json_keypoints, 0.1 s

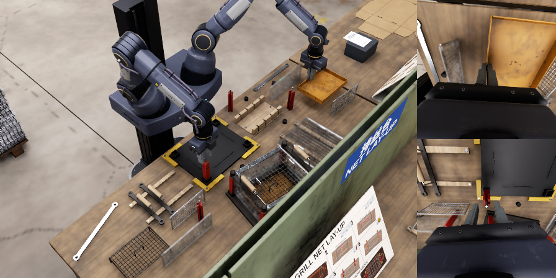R 466 -218 154, 0 0 -100, -11 99 0, 36. L 448 480 83, 0 0 -100, 100 -2 0, 3. Base. Camera 1244 -926 1430, -48 46 -75, 71 70 -4
{"right": {"points": [466.2, -217.3, 274.4, 469.3, -245.4, 154.5, 463.2, -189.9, 154.3]}, "left": {"points": [448.0, 479.9, 202.8, 459.2, 479.3, 82.8, 436.5, 479.8, 82.9]}, "base": [0.0, 0.0, 0.000]}

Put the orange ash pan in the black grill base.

{"right": {"points": [466.1, -221.4, 328.0, 472.3, -249.1, 208.1, 460.0, -194.7, 207.9]}, "left": {"points": [446.1, 473.0, 255.9, 456.4, 472.4, 135.9, 436.4, 472.8, 135.8]}}
